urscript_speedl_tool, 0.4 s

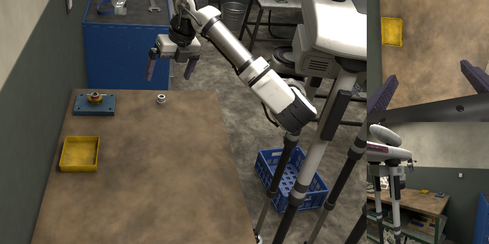R 1 548 901, -20 98 8, 90 15 40, 110. Base. Camera 930, 5 62 78, 100 -8 0

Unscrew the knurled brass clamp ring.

speedl(in_tool([0.114, -0.026, 0.101, -0.06, -0.04, 0.48]), a=5)
rq_move(0)
set_base([0.000, 0.000, 0.000])
